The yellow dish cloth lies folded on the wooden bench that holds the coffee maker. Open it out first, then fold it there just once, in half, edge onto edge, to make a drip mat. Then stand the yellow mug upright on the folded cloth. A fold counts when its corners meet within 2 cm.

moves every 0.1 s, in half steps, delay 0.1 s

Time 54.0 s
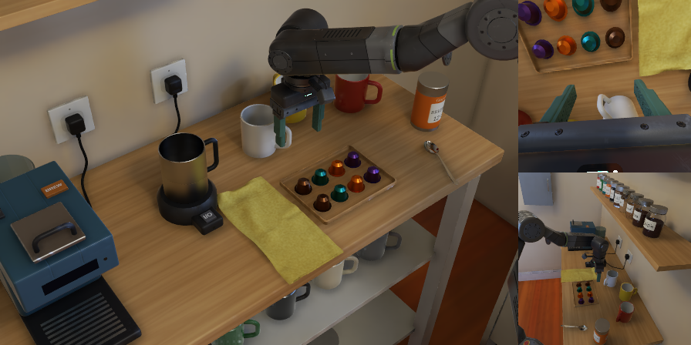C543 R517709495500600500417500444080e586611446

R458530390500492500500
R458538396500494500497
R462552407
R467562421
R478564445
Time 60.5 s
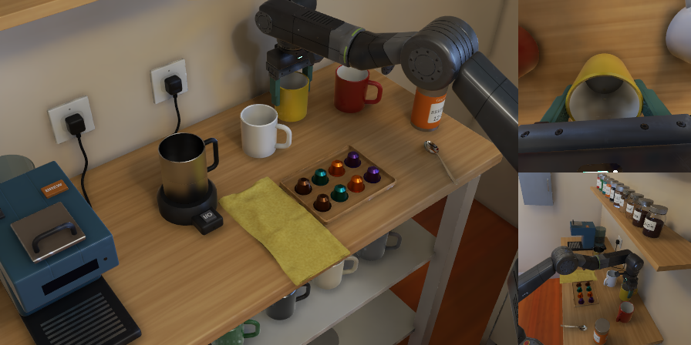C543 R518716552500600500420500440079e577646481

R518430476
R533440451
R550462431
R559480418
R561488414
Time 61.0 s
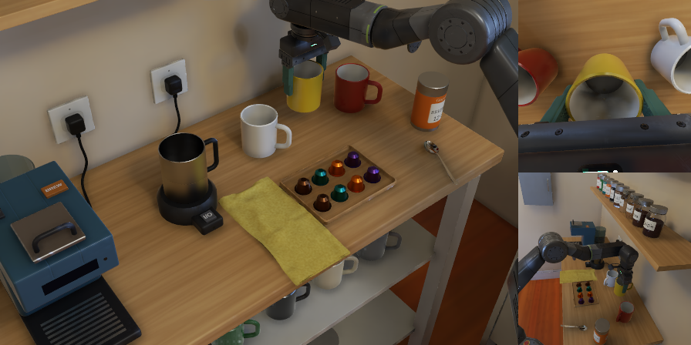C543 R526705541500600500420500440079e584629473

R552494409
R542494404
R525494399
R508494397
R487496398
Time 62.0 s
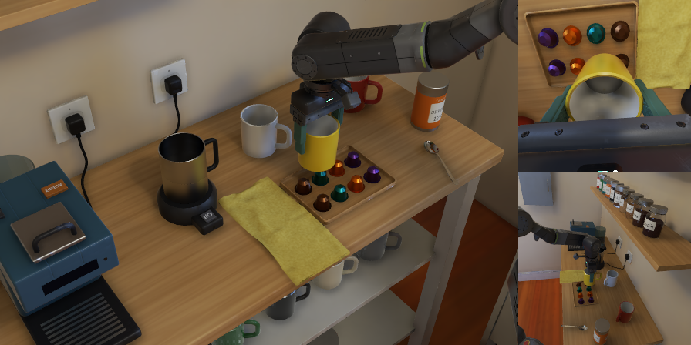C543 R527704490500600500420500440079e595603444

R447496410
R449498412
R453506419
R460518429
R471532450
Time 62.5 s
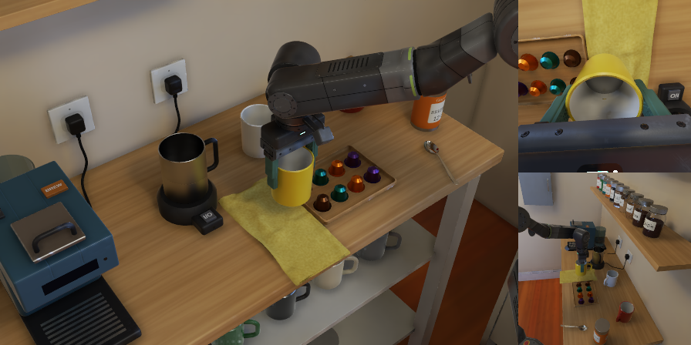C543 R513706467500600500420500440079e590605433

R484542471
R496546487
R500542497
R503530500
R503518500
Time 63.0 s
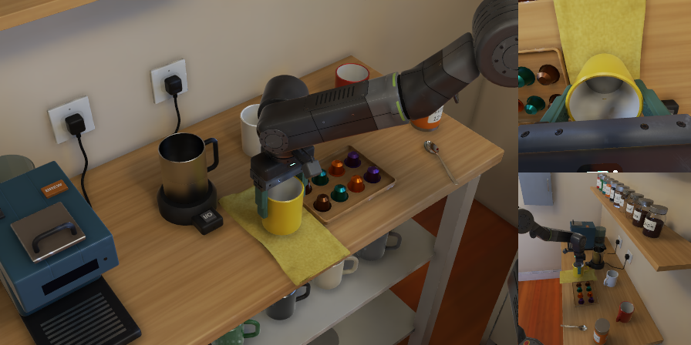C543 R510718461500600500420500440079e583610431

hold
hold
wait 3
R503498503
hold
R503498503
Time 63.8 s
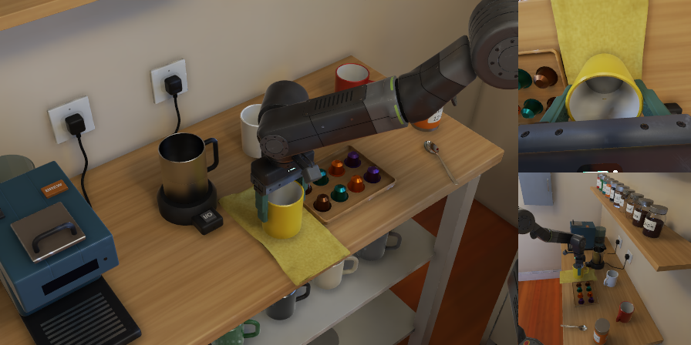C543 R510719461500600500420500440079e582610431

R501496501
hold
R503498500500500500521
hold
hold
hold
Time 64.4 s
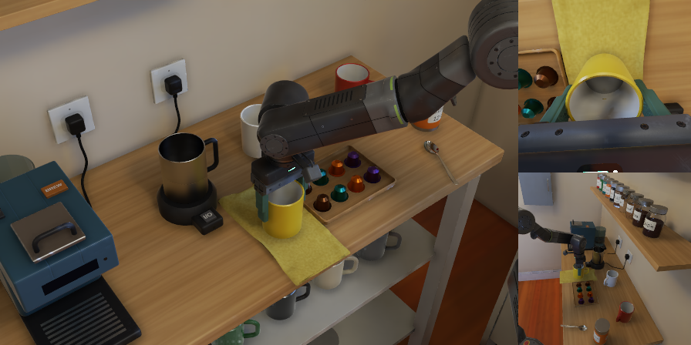C543 R510719461500600500420500440085e582610431

hold
hold
R501496501
R501478501
R503456500
R501432499
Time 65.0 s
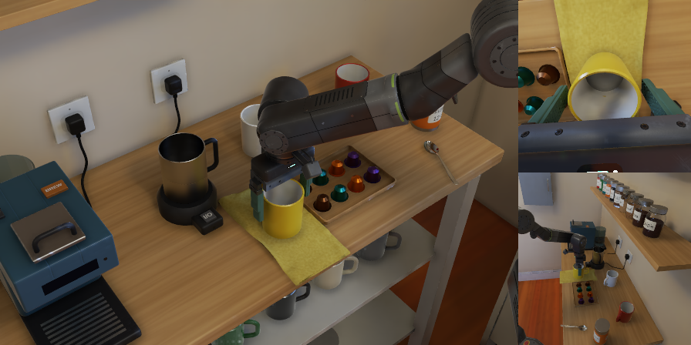C543 R510716461500600500420500440100e583610431

R504418496
R514412477
R523416459
R532422444
R534432441
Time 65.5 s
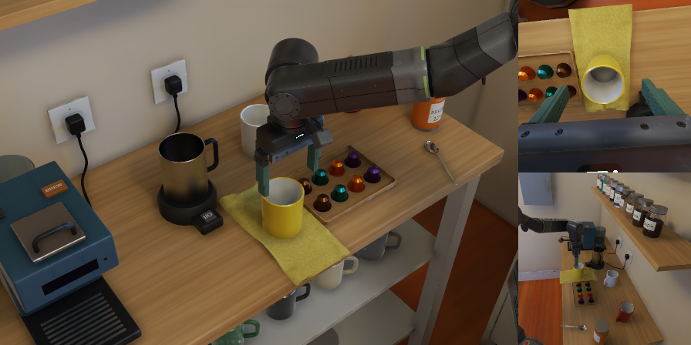C543 R513695455500600500420500440100e593602427

R529448450
R521466467
R510482484
hold
hold
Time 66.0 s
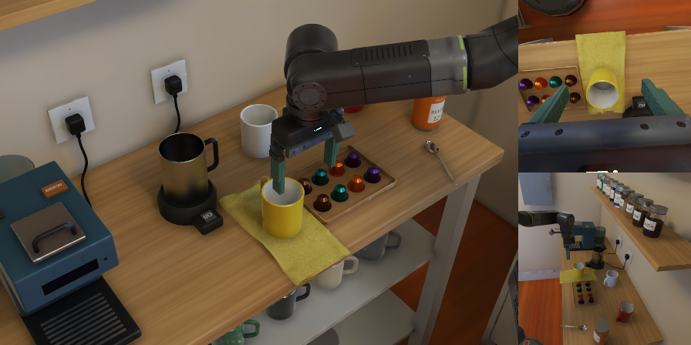C543 R518684446500600500420500440100e603596422

hold
hold
hold
hold
hold
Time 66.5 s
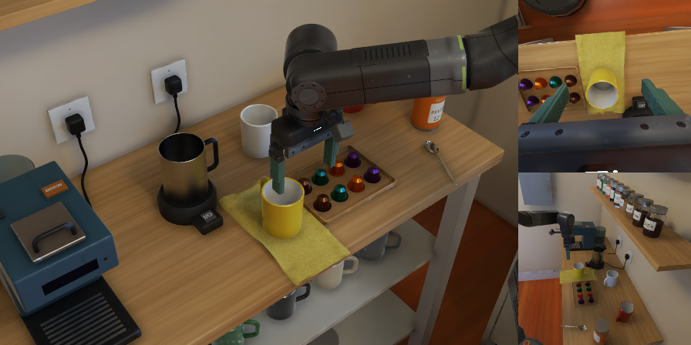C543 R518685446500600500420500440100e603596422

hold
hold
hold
hold
hold
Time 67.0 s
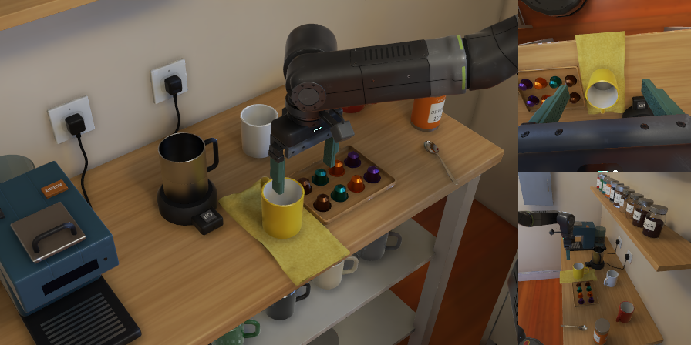C543 R518685446500600500420500440100e603596422

done
